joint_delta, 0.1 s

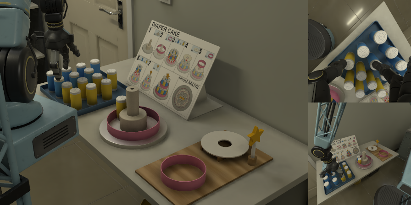R joints -35 40 2 106 -5 32 14, 596 391 139, 5 1 -100, 89 46 5, 69, tips 0 -47 176, 30 124 157, 0 45 178, -30 124 157. Torso joints 595. Base. Camera -499 -827 839, 72 51 -47, 57 -82 0

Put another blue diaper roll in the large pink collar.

R486508501484500500511501t500500500i500499500m500500500r500500500
